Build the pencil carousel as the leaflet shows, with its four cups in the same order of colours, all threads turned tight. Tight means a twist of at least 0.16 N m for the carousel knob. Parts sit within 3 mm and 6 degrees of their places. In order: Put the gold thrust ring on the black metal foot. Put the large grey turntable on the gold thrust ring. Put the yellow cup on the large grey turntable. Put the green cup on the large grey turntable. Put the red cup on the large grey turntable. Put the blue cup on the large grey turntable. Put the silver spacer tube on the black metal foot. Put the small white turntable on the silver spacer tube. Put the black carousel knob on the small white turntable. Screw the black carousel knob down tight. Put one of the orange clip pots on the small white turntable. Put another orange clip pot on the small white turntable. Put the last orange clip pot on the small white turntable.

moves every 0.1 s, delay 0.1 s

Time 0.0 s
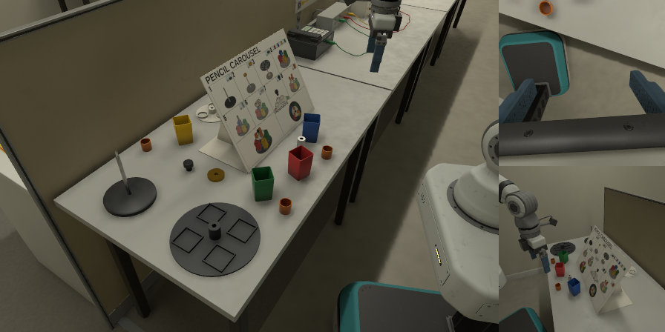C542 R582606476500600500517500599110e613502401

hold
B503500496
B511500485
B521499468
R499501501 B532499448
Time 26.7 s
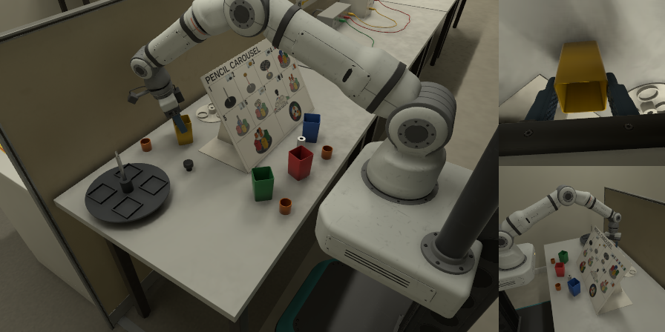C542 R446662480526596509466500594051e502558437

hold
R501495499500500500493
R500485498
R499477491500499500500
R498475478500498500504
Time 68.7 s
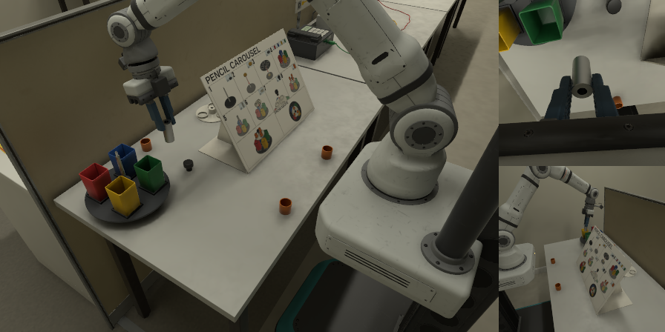C542 R446623425520597485561499579023e517524412

R447491493
R454492493
R465494494
R479497496500499501500
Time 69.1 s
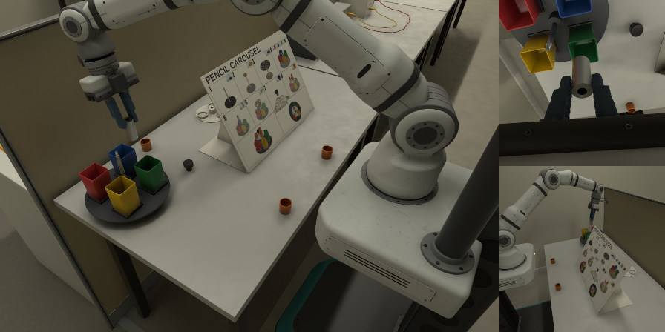C542 R424620422520597485561499579023e502542412

hold
hold
hold
hold
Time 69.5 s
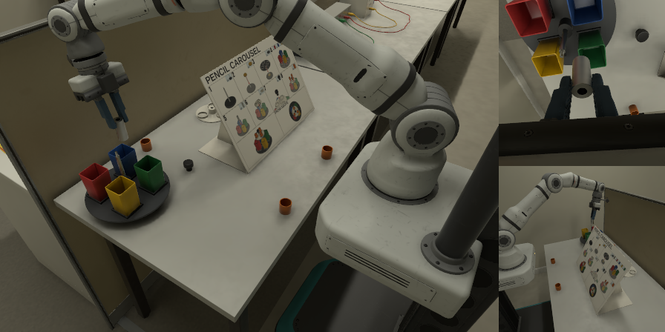C542 R422619421519597486560500580023e500544411

R494503493
R489505487
R488509484
R491510487
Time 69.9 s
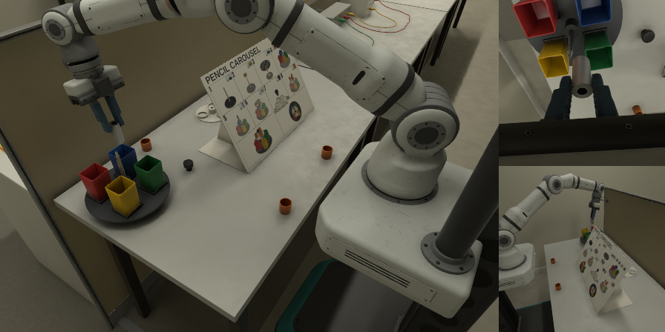C542 R419621418520597486560500580023e499546410

R495510493
R498510497
R500510500
R501510500
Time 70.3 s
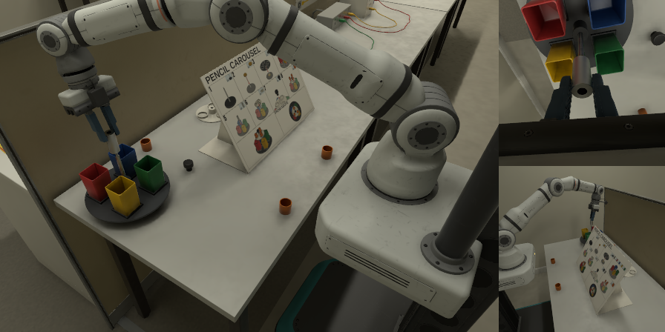C542 R418625415519597486560500580023e496550409

R501510500
R500511500
R500513501
R500516500
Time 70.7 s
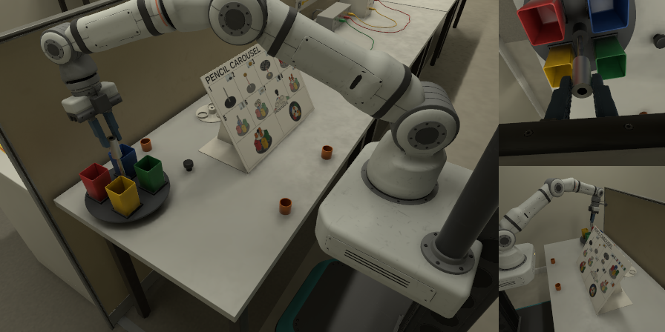C542 R418629415519597486560500580023e496551409

R500520500
R500524500
R500527500
R500527500
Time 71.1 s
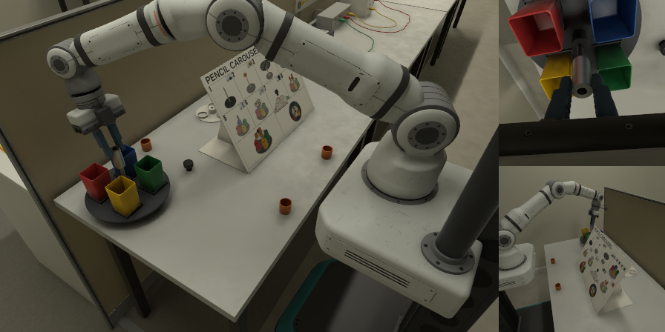C542 R418639415520597486560500580023e494555409

R500523500
R500518500
R500513500
R500509500
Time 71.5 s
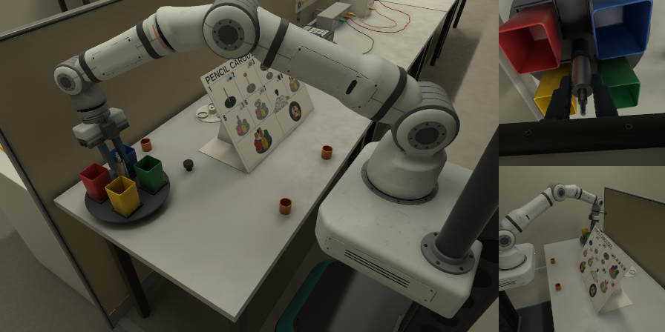C542 R418647415519597486560500580023e493557410

R500505500
hold
hold
R500502500500500500513
R500501500
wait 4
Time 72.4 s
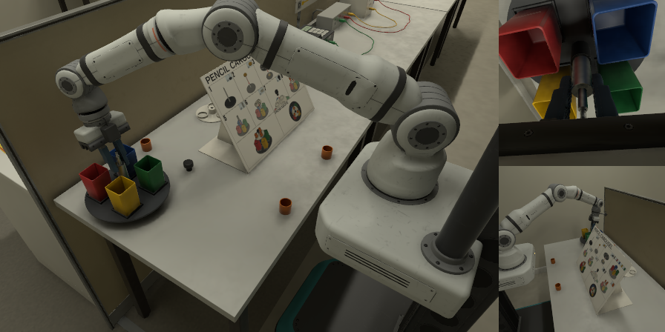C542 R418648415519597485560500580023e492559410

hold
hold
hold
hold
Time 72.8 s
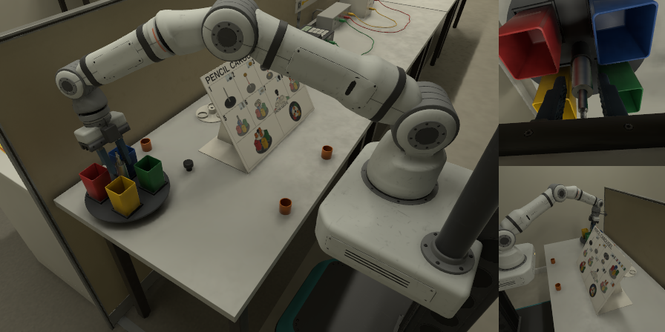C542 R418648415519597485560500580036e492559410

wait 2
R500489500500500500516
R500476501
R499461503500499500500
R498454507500496500500
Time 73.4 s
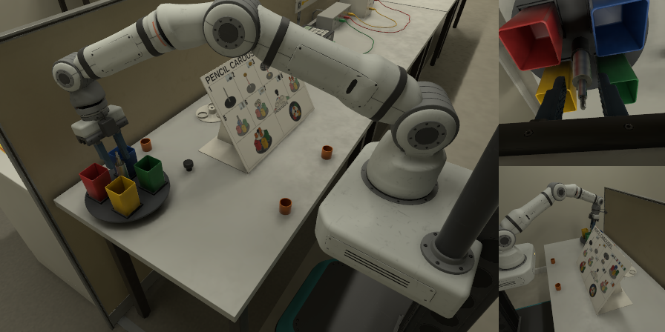C542 R418642416519597486560500580041e493557410

R499458518500491500500
R503468530500487500500
R512484542499484499500
R520495549500482499500
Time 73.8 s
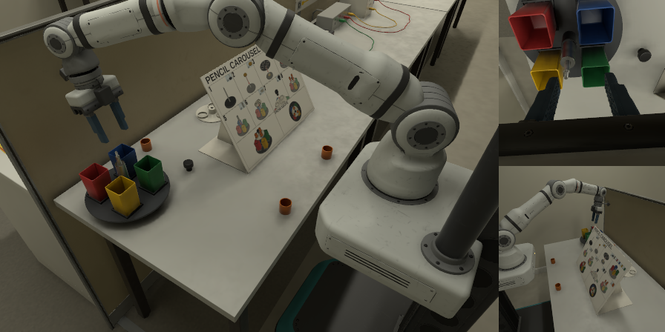C542 R418627424521597488549500587052e495553412

R526503552500482500500
R529507552500483500500
R530511551500483500500
R529513550500483500500
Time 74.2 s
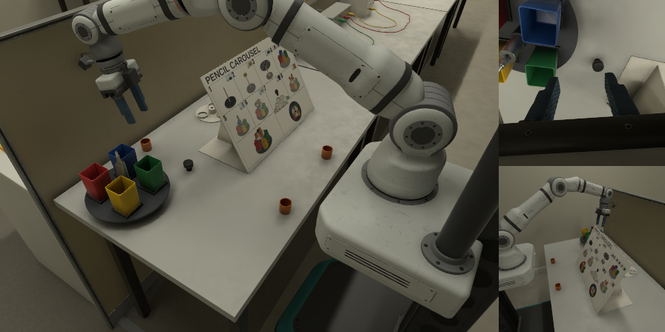C542 R428628445523597493526501597052e500549420

R529515549501483500500
R529516548501483500500
R529517548500483500500
R529518548500482500500
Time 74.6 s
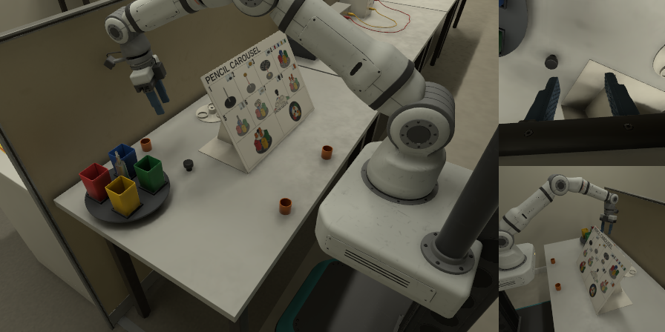C542 R440635465524597499502500600052e505545429

R529519549500482500500
R528519548501482500500
R527519549501483500500
R526519549500483500500
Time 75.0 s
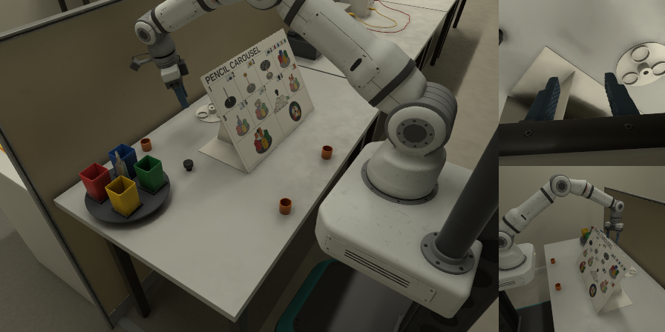C542 R452642485523597505477500597052e510545437

R524519550500483500500
R522518551501483500500
R519517550501484500500
R516515548500485500500
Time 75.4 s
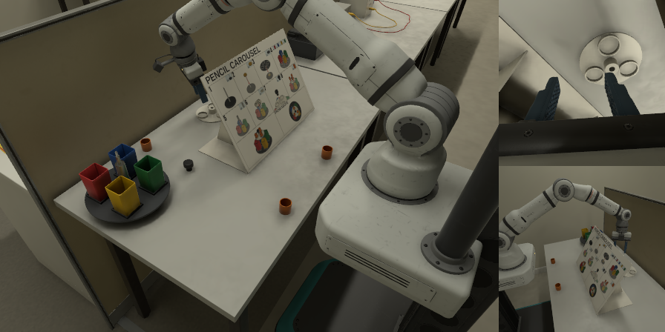C542 R461650505522597511455500589052e513549447

R512512538500489500500
R507508527501492500500
R503503513
R501501505
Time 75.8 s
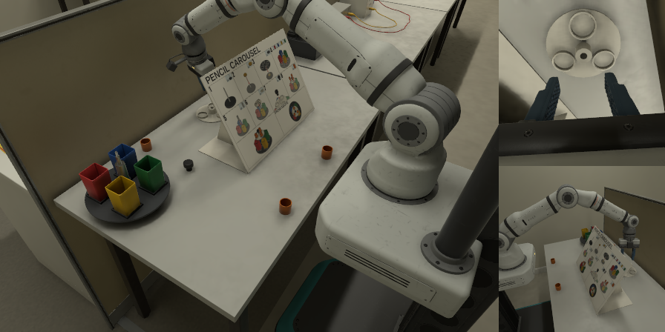C542 R465654520520597514442500581052e516556455

hold
hold
hold
R500507500
R500516500
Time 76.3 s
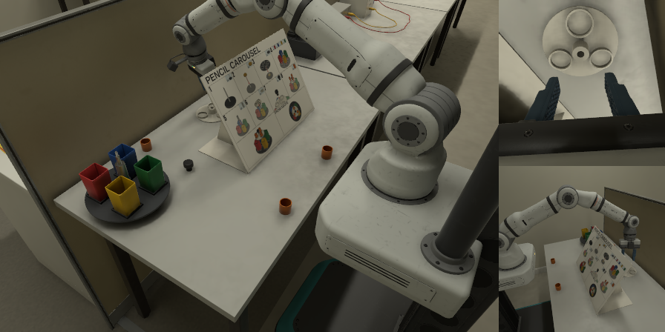C542 R465654520520597514442500581052e516556456

R500525500
R500527500
R500526499
R500522499
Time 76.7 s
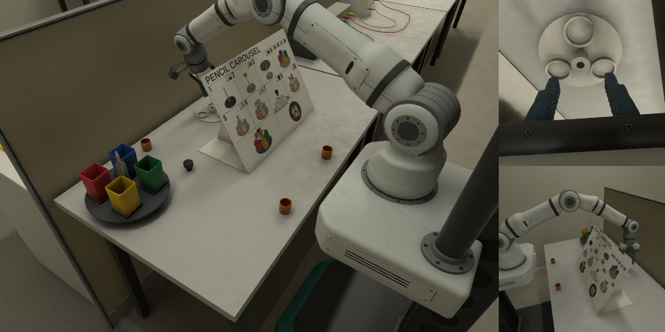C542 R465664520520597514442500581052e514562457

R500519499
R500515500
R500509500
hold
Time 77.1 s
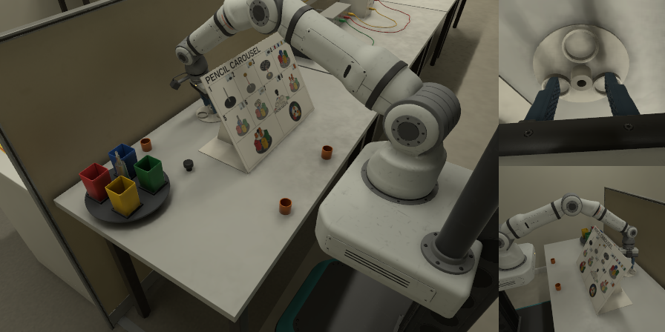C542 R465671520520597514442500581052e513566458

hold
hold
R500500500
R500500500500500500468
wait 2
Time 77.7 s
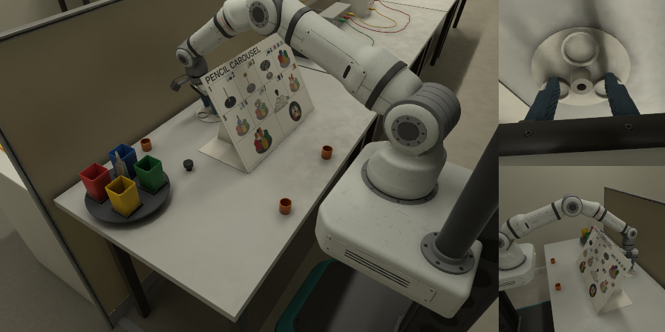C542 R465671520520597514442500581052e513566458

hold
hold
hold
hold
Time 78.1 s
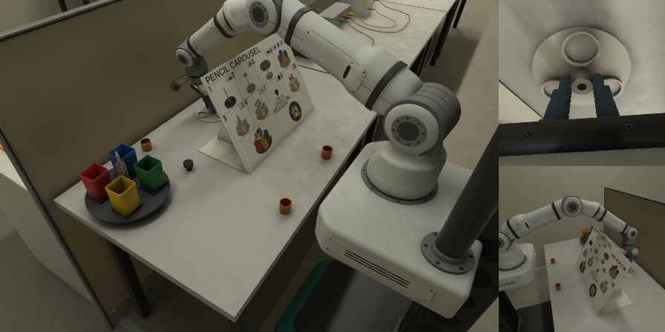C542 R465671520520597514442500581024e513566458

R500500500500500500494
R500494499
R499483498
R496472489500501500500
R491467475499503500500
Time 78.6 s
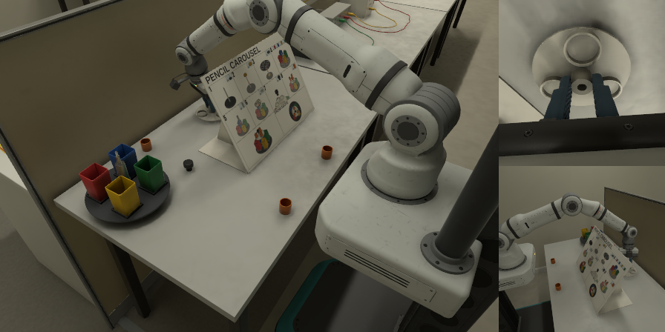C542 R465669520520597514442500581024e513564458

R486466462500505500500
R483467455500506500500
R482470452500507500500
R481472450499507500500
